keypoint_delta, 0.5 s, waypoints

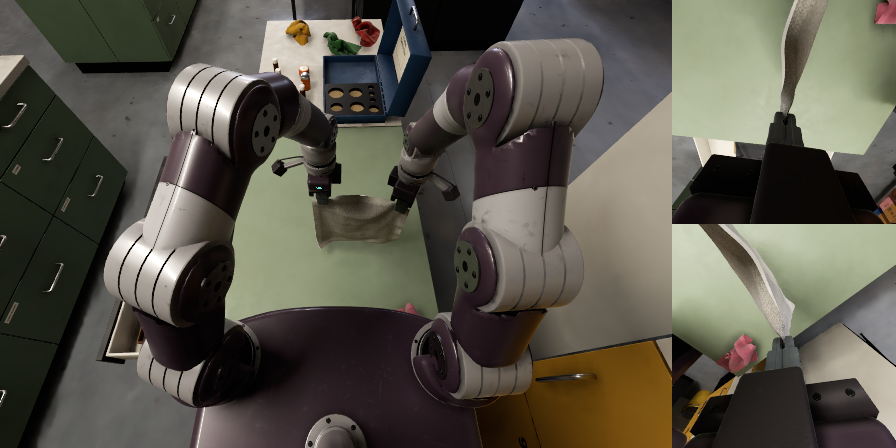R 163 623 407, 0 100 1, 47 -1 88, 4. L -33 623 433, 1 100 1, -3 1 -100, 5. Base. Head 0 60. Camera 1023, 0 87 50, 100 0 0

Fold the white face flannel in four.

R467459517509499501492499497 L455459494501501505499501495
